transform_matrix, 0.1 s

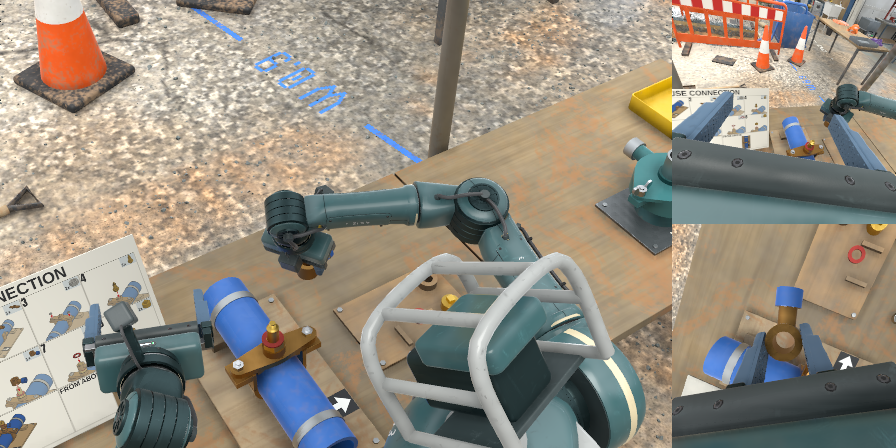R 533 -53 217, 21 -31 -93, -83 -56 0, 36. L 331 291 534, 90 -33 -29, -35 -94 -1, 110. Base. Camera -317 457 1327, 58 -39 -71, -54 -84 2
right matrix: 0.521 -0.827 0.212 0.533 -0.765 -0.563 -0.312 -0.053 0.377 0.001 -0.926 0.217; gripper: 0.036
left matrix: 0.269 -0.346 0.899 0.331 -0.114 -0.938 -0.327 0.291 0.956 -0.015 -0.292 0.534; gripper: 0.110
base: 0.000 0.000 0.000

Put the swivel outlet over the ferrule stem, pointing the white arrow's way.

right matrix: 0.427 -0.888 0.173 0.504 -0.825 -0.461 -0.328 -0.009 0.371 -0.003 -0.929 0.245; gripper: 0.000
left matrix: 0.268 -0.346 0.899 0.330 -0.114 -0.938 -0.327 0.291 0.957 -0.015 -0.291 0.535
